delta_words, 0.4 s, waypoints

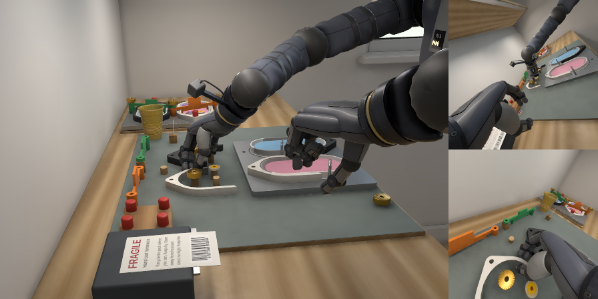R -79 333 834, -30 94 -17, -50 0 87, 14, tips 15 33 125, 23 62 125, 7 62 125, -10 40 66, -22 39 60. L 113 215 513, -22 91 34, 50 40 -76, 34, tips 15 -22 125, 24 -71 125, 7 -72 125, -10 -41 66, -22 -39 59. Base. Camera 360, -1 33 94, 100 3 0

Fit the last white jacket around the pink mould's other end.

R right 1 down 2 near 1 tipaway 0 close 14t500508500i500493500m499494500r500500500l500499500 L right 0 close 1t500500500i500500500r500500500l500500500 B500500500
